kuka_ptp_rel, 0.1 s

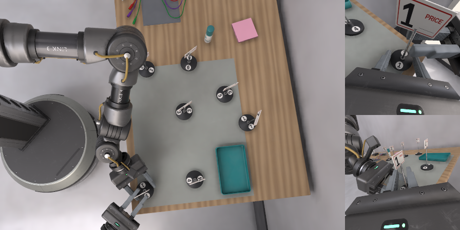R joints 63 -6 -98 39 11 45 -108, 611 214 80, 0 100 0, 100 0 0, 22. L joints 82 45 -124 112 3 -50 -78, 608 225 18, 79 -21 -57, -26 -97 0, 59. Torso joints 736. Camera 623 359 1037, -10 12 -99, 78 63 0

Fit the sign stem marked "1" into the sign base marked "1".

R: PTP_REL {A1 0.77, A2 3.42, A3 -0.38, A4 4.84, A5 0.23, A6 -1.41, A7 0.19}
L: PTP_REL {A1 -0.02, A2 0.06, A3 -0.02, A4 0.01, A5 0.09, A6 0.04, A7 -0.07}
L: GRIP(49.5)
